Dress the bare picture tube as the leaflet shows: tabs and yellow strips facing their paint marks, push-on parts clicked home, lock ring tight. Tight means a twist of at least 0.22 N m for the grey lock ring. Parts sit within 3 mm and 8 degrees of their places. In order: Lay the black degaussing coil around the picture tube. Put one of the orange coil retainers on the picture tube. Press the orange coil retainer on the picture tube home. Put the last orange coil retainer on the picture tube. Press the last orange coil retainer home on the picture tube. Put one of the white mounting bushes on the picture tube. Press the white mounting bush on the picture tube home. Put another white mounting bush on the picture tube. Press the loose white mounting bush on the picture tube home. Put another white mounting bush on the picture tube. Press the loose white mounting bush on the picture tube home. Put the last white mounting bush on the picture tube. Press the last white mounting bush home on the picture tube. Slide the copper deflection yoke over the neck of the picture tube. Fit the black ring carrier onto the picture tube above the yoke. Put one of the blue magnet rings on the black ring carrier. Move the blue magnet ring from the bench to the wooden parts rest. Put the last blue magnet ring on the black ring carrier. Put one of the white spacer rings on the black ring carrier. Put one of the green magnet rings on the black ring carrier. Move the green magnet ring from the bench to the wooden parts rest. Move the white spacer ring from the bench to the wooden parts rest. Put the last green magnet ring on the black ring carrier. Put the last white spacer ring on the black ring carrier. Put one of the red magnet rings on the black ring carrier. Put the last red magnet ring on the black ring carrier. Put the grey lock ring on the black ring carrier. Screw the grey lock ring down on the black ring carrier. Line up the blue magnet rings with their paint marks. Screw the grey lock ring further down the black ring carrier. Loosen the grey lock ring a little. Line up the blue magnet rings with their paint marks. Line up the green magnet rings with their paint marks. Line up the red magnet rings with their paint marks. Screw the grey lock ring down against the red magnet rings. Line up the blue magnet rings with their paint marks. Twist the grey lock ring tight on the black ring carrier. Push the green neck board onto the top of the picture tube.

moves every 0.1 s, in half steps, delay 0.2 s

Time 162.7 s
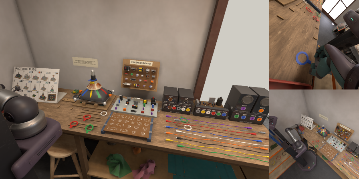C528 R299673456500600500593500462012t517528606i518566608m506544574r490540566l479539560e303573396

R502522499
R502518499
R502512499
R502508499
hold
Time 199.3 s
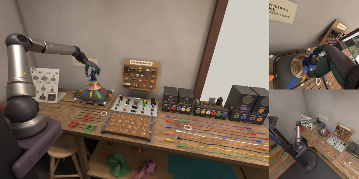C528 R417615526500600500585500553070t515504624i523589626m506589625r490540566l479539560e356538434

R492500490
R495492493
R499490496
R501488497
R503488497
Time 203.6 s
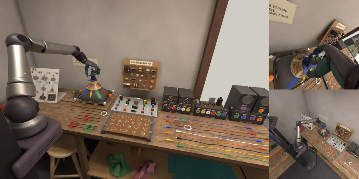C528 R417615526500600500586500552070t515504624i523589626m506589625r490540566l479539560e356538434

R490508491
R490500491
R495492493
R499490496
R501488497
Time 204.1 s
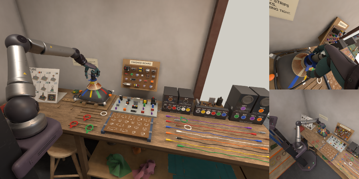C528 R416617525500600500586500552070t515504624i523589626m506589625r490540566l479539560e355538433

R501488497
R503486497
R503486497
R504486499
hold
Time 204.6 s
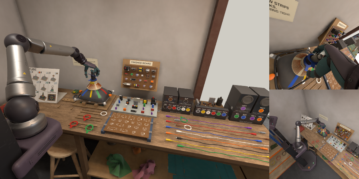C528 R415615525500600500586500552070t515504624i523589626m506589625r490540566l479539560e355537433

hold
R510496503
R515496505
R515490505
R510478503
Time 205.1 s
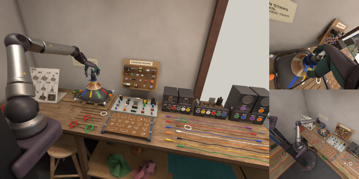C528 R417614526500600500586500552070t515504624i523589626m506589625r490540566l479539560e356537433

R504462500
R503448497
R503440497
R503440497
R501456497
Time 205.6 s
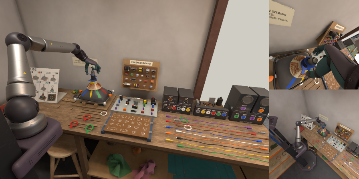C528 R417607526500600500586500552070t515504624i523589626m506589625r490540566l479539560e357535432

R501474497
hold
hold
hold
hold
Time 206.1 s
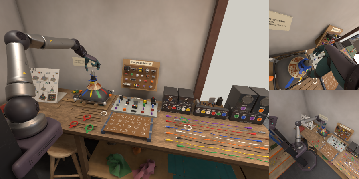C528 R418601526500600500586500552070t515504624i523589626m506589625r490540566l479539560e358534430

R499498498500490500500
R499496496500478500500
R499494496500462500500
R498492494502450499500
R498490494503450501500
R498492494503458501500
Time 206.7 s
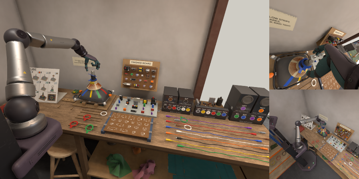C528 R417601526500600500576500565070t515504624i523589626m506589625r490540566l479539560e361530427

R499492496500472500500
hold
hold
hold
hold
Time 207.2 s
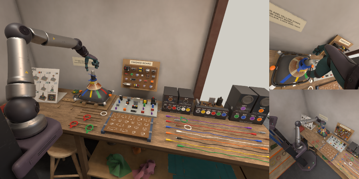C528 R417600526500600500562500579070t515504624i523589626m506589625r490540566l479539560e367525424

hold
R501520497e493510509
R501542497
R501562497
R501566497
R503560497
R503552497
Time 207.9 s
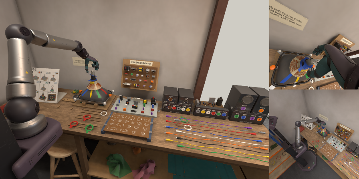C528 R416606526500600500562500579070t515504624i523589626m506589625r490540566l479539560e366527426

R503538497
R501528497
R497518493
R493508488
R495500487
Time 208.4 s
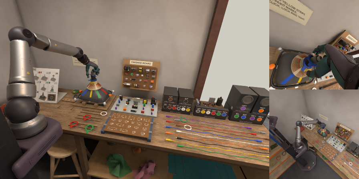C528 R417616526500600500562500579070t515504624i523589626m506589625r490540566l479539560e366530429

R498494490
R502492495
R503492497
R504490499
R504490499
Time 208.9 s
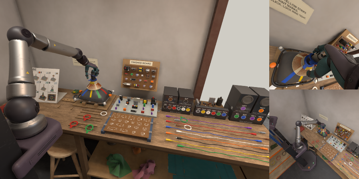C528 R416616525500600500562500579070t515504624i523589626m506589625r490540566l479539560e365529428

R504490499
R504490499
hold
R504496499
R508498503
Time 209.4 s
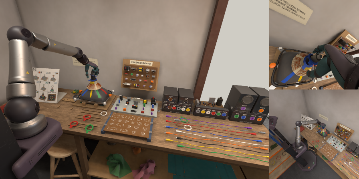C528 R416614525500600500562500579070t515504624i523589626m506589625r490540566l479539560e366528427

R511498511
R511490511
R508478505
R504462500
R503448497
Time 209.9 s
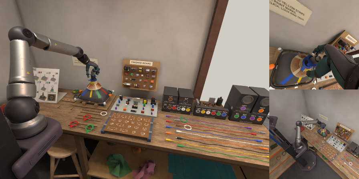C528 R417613526500600500562500579070t515504624i523589626m506589625r490540566l479539560e367529428

R501440497
R501440497
R501454497
hold
hold
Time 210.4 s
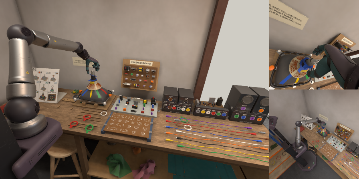C528 R417604526500600500562500579070t515504624i523589626m506589625r490540566l479539560e367526425

hold
hold
R501496497501492502500
R500494496501484502500
R500492496500478500500
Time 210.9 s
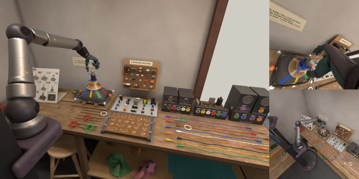C528 R417601527500600500561500579070t515504624i523589626m506589625r490540566l479539560e368526425

R500490494500478500500
R500492496500484500500
hold
hold
hold
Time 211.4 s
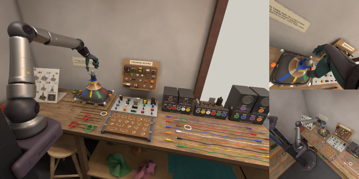C528 R417600526500600500551500586070t515504624i523589626m506589625r490540566l479539560e372523423

hold
R501520497
R501542497
R501564497
R501570497
R501564497
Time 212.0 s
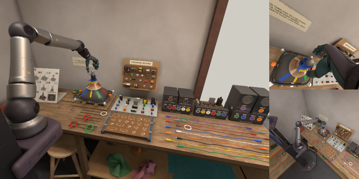C528 R417605526500600500550500586070t515504624i523589626m506589625r490540566l479539560e372524424

R501552497
R503540497
R500530496
R498518490
R495508487
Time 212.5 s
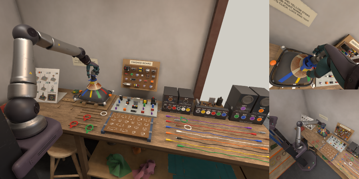C528 R417616526500600500551500586070t515504624i523589626m506589625r490540566l479539560e372527427

R495498487
R499494492
R500490496
R501488497
R501488497
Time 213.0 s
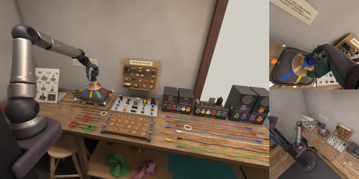C528 R416617525500600500551500586070t515504624i523589626m506589625r490540566l479539560e372526427

R501488497
R501488497
R501488497
hold
R502494499
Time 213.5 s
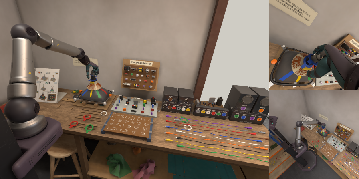C528 R416614525500600500550500586070t515504624i523589626m506589625r490540566l479539560e372526426

R507498506
R511496511
R511490511
R507478506
R503462501
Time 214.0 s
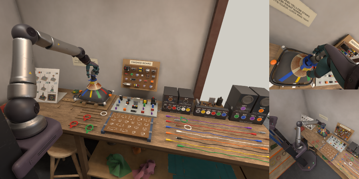C528 R417614526500600500551500586070t515504624i523589626m506589625r490540566l479539560e373526427

R501448497e495490487
R501438497e494488485
R501440497
R501456497
R501474497
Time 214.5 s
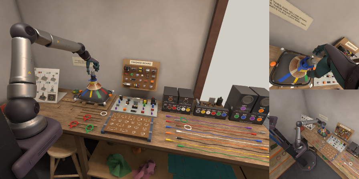C528 R418605526500600500551500586070t515504624i523589626m506589625r490540566l479539560e372524424

hold
hold
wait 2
Rt500499500i499503500m500495499
Rt500494501i497508500m499478491
Rt500488500i494513499m499463473
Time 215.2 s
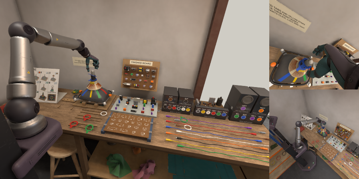C528 R418601526500600500551500586070t515504624i523589626m506589625r490540566l479539560e372524423

Rt500487499i494512498m500462459
Rt500490498i495508498m502477461
hold
Rm500499491
Rm500500496
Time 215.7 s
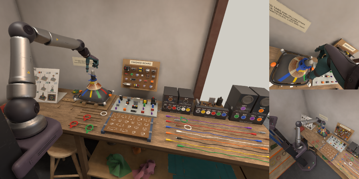C528 R418601526500600500551500586070t515489623i516605624m506544581r490540566l479539560e372524423

R501498497500498500500t500510502i499494502
R497498499497488499500t500517502i499488502
R493498498495478498500t500516501i500488501
R488498496492462495500t500511500i500489500
R485498495488448492500t500510500i500490500
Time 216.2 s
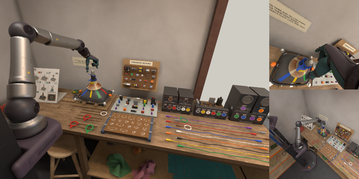C528 R417601526500600499548501588055t515500625i515597626m506543574r490540566l479539560e373523423

R480496493485432489500t500514500i500488500
R477496492484424487500t500513500i500489500
R477498490483418485500t500510500i500490500
R476500488485418482500t500508500i500488500
R476500488488420481500t500508500i500488500
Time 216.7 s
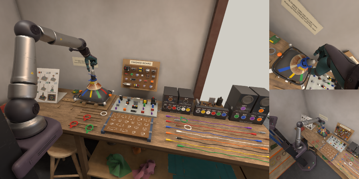C528 R414601525509599491510508599028t515518625i515580626m506543574r490540566l479539560e383522422

R478500487491428482500t501504499i501493499r500500499l500500499
R482500488494440485500t500503500i500495500r499500500l500500499
R487500488496454489500t500506499i500493499r500500499
R492500490497470493500t501514496i502485496m500500497r500500497l500500498
Rt500503499i500496499m500501500r501500500l501500500
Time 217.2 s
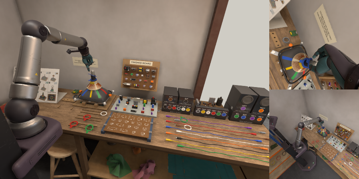C528 R410602524526596492463517591014t515526624i515567625m506543574r490540566l479539559e389521422

Rt500496501i499505501m500500501r500500501l500500501
hold
Rl500500501
hold
R501500497
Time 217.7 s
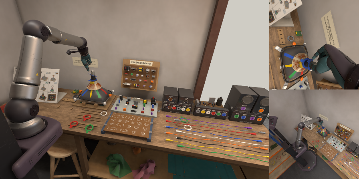C528 R409602523529596494455519587011t515528624i515565625m506543574r490540566l478539560e390521421

R504516500499500503500
R509530501500500504500
R509538501
R506536500500500504500
R503528497
R501520497
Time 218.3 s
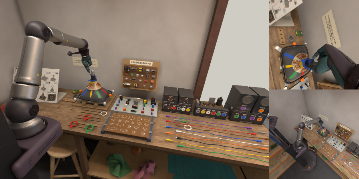C528 R410606523527596493455519587012t515528624i515566625m506543574r490540566l479539560e391523423

R499516498
R499512498
hold
hold
hold
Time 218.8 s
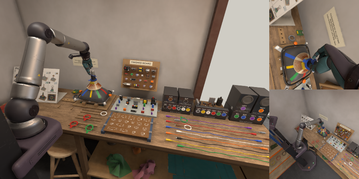C528 R410610524526596493454519587012t515528624i515566625m506543574r490540566l479539560e392524424

Rt500506500i500496500
hold
Ri500495500
Rt500505500i501495500
Rt500504500i501495500
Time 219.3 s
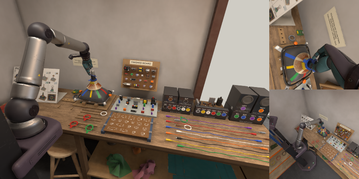C528 R410611523526596493454519587005t515533624i515562625m506543574r490540566l479539560e392524424

Rt500501500i500499500
Rt500508497i501492497m500500499r500500499l500500499
Rt501516494i502484494m500500497r500500497l500500497
Rt502522491i504478491l501500497
Rm500500497r500500497
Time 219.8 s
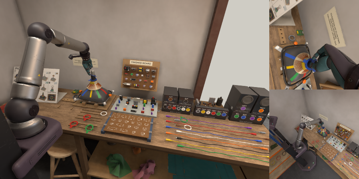C528 R410611524526596493454519587001t515535624i516559625m506544573r490540565l479539559e392524424

Rt503522492m500500497r500500497l501501498
Ri501478491m500500497l501500498
Rt502511496i499489495m500500497r500500497l500500498
Rt501505499i499495498m500500497r500500497l500500498
Rt503508497i502492497m500500497l500500498
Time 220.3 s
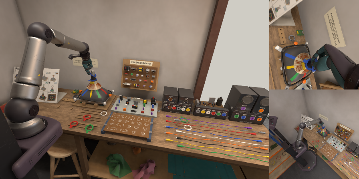C528 R409611523526596493454519587000t514543622i517552623m506544568r490540561l479539555e392524424

Rt503512495i502488495m500500497r500501497l500501498
Rt503514494i502486494m500500497l500501498
Rt503512496i502488495
Rt504514495i503486494m500501498r499501499l500501499
Rt504516493i503484492
Ri501484492m500501499e494502502
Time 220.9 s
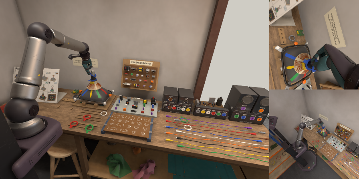C528 R410611524526596493454519587000t514543622i518552624m506544564r490541557l479541552e392524424

Rt502507496i499490495m500500502r500500501l500500501
R504500499t501491501i498507500m500500506r500501504l500499503
Rt501478502i497521502m500500507r500499505l501498507
R504498499t501478502i497524502m500499504l500499504
R499496496t500483501i498520501m500500502r500497504
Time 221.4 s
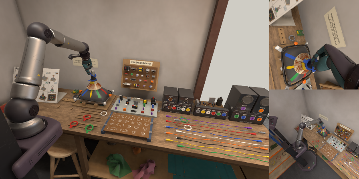C528 R410611524526596493454519587000t515540622i517554623m506544567r490542559l478541553e391524425

R492494495i499507500m500500502r500498503l500500502
R490486495505508502500i500501500m500499505r500499503
R492478497510516505500i500498500m500499504
R496468500517530506500r500501501l501500501
R496460501524540508500r500501501
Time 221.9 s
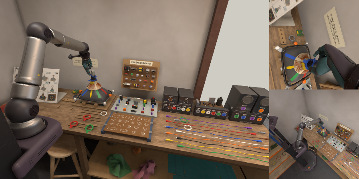C528 R409610523525597494456517588025t515519624i515576625m506543573r490539565l478540558e390523423

R494460502524540508500i500499500r500501501
R496462501522536507500t500504500i500496500
R498474501515524505500i500495500
Ri500495500
Rt500503500i500495500
